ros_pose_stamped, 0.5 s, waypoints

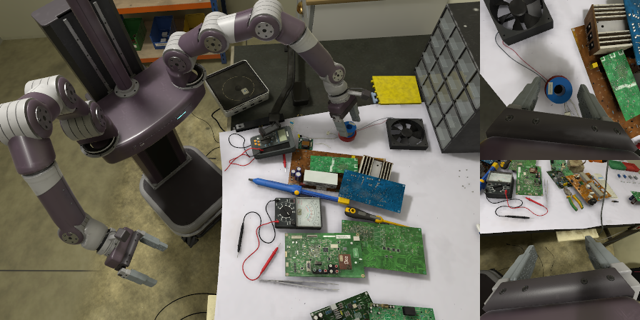R 503 -291 912, 69 35 -63, 64 -71 31, 94. L 568 485 809, 48 5 -88, 11 -99 0, 72. Camera 856 -207 1777, -42 29 -86, 69 72 -9
right_pose: {position: {x: 0.5029, y: -0.2909, z: 0.9117}, orientation: {x: -0.819, y: -0.381, z: -0.429, w: 0.013}}
right_gripper: {position: 0.0940}
left_pose: {position: {x: 0.5684, y: 0.4849, z: 0.8090}, orientation: {x: -0.967, y: -0.051, z: -0.248, w: 0.012}}
left_gripper: {position: 0.0721}

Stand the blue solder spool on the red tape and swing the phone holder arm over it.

right_pose: {position: {x: 0.5028, y: -0.2908, z: 0.9118}, orientation: {x: -0.819, y: -0.381, z: -0.429, w: 0.014}}
left_pose: {position: {x: 0.5687, y: 0.4837, z: 0.8238}, orientation: {x: -0.967, y: -0.051, z: -0.249, w: 0.012}}
